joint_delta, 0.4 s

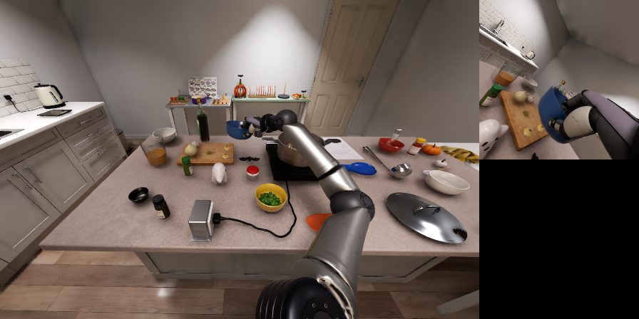R joints 114 100 94 87 -89 -51 4, 465 -549 1170, 51 4 -86, 83 -29 47, 0, tips 14 35 103, 17 46 105, 3 41 105, -11 42 102. Torso joints 778. Base. Head -51 35. Camera 105 -72 1467, 51 -63 -58, -78 -63 0

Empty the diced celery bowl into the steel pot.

R489532530475336494692500t500535477i498474484m502487492r501496498 B500500500
